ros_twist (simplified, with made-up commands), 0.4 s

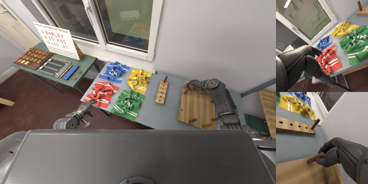R 494 -418 112, 0 0 -100, 90 43 0, 11, tips 13 27 104, 19 51 105, 6 50 106, -9 36 47, -18 35 43. L 307 297 167, 21 -3 -98, -97 13 -21, 81, tips 13 11 103, 20 -89 104, 5 -90 105, -8 -33 56, -18 -33 50. Base. Head 0 62. Camera 116 -1 761, 47 0 -88, 0 -100 0

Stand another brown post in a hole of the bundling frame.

right_twist: {linear: {x: -0.001, y: 0.001, z: -0.017}, angular: {x: 0.00, y: 0.00, z: 0.00}}
right_gripper: {position: 0.000}
right_thumb: {thumb_x: 0.000, thumb_y: 0.000, thumb_z: 0.000}
right_index: {index_x: 0.000, index_y: 0.000, index_z: 0.000}
right_middle: {middle_x: 0.000, middle_y: 0.000, middle_z: 0.000}
right_ring: {ring_x: 0.000, ring_y: 0.000, ring_z: 0.000}
right_little: {little_x: 0.000, little_y: 0.000, little_z: 0.000}
left_twist: {linear: {x: 0.000, y: 0.000, z: 0.000}, angular: {x: 0.00, y: 0.00, z: 0.00}}
left_gripper: {position: 0.081}
left_thumb: {thumb_x: 0.000, thumb_y: 0.000, thumb_z: 0.000}
left_index: {index_x: 0.000, index_y: 0.000, index_z: 0.000}
left_middle: {middle_x: 0.000, middle_y: 0.000, middle_z: 0.000}
left_ring: {ring_x: 0.000, ring_y: 0.000, ring_z: 0.000}
left_little: {little_x: 0.000, little_y: 0.000, little_z: 0.000}
cmd_vel: {linear: {x: 0.000, y: 0.000}, angular: {z: 0.000}}
head: {pan: 0.00, tilt: 0.00}
